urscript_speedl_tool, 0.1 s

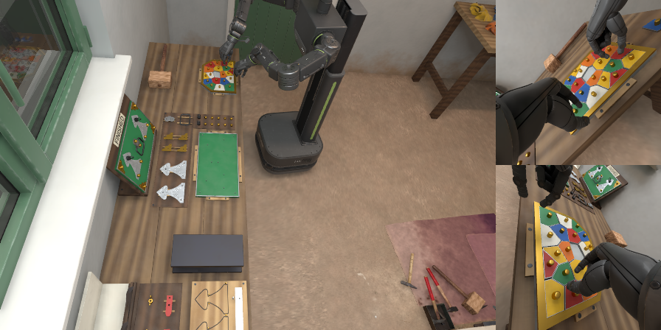R 15 1200 1561, -1 100 -1, -64 -1 -77, 10, tips 13 23 105, 13 55 105, 6 37 58, -8 34 53, -18 33 48. L 91 1175 1425, 1 100 0, 100 -1 -9, 10, tips 12 -23 105, 12 -55 106, 6 -36 62, -9 -34 56, -18 -33 50. Base. Camera 1251, 9 81 57, 99 -11 0

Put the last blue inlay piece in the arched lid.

speedl(in_tool([-0.259, -0.163, 0.000, 0.02, -0.02, 1.79]), a=5) # right
rq_move(223) # right
set_thumb([0.000, 0.000, 0.000]) # right
set_index([0.000, 0.000, 0.000]) # right
set_middle([-0.010, 0.007, 0.008]) # right
set_ring([0.000, 0.000, 0.000]) # right
set_little([0.000, 0.000, 0.000]) # right
speedl(in_tool([0.000, 0.000, 0.000, 0.00, 0.00, 0.00]), a=5) # left
rq_move(224) # left
set_thumb([0.000, 0.000, 0.000]) # left
set_index([0.000, 0.000, 0.000]) # left
set_middle([0.000, 0.000, 0.000]) # left
set_ring([0.000, 0.000, 0.000]) # left
set_little([0.000, 0.000, 0.000]) # left
set_base([0.000, 0.000, 0.00])
